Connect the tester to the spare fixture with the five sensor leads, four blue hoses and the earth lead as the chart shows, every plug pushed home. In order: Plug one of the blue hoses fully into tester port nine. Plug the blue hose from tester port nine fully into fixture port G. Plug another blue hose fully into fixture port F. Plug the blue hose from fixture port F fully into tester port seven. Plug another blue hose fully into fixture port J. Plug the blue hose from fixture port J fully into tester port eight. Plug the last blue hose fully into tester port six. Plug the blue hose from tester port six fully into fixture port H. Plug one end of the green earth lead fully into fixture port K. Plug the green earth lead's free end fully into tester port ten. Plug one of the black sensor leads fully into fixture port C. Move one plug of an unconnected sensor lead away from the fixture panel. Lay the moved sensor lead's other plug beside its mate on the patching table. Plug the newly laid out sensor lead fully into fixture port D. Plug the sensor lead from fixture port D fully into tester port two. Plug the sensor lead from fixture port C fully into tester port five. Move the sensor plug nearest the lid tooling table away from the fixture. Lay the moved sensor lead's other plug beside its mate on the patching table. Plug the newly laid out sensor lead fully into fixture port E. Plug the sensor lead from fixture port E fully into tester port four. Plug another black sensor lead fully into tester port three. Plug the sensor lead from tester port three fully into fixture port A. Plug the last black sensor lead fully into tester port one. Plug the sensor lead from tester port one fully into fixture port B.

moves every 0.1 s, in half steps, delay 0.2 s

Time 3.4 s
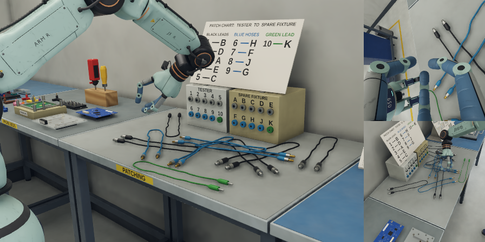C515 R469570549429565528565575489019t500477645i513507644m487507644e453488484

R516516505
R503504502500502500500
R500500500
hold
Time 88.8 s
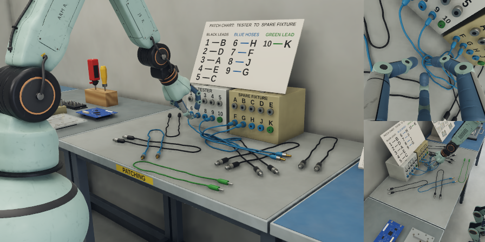C515 R505577562541580544582490443027t500479646i519511647m481511646e445457496

R515494472469458486500
R516496474471458487500
R516498474473456487500
R518498475475454488500
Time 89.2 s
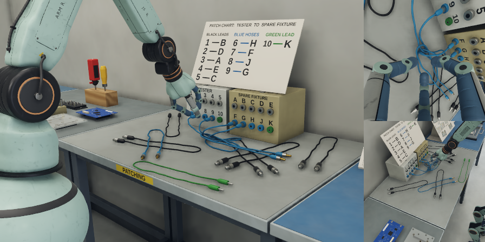C515 R507576556538584538592469477027t500479646i519511647m481511646e444456493

R522496476475454488500
R524498477473454487500
R525500480472454489500
R526502482472454489500
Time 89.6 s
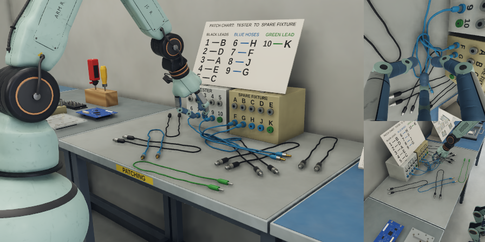C515 R511576551534588533590459515027t500479646i519511647m481511646e445456491

R526502482472454489500
R525502484472456489500
R526502489470458488500
R527502491470458488500
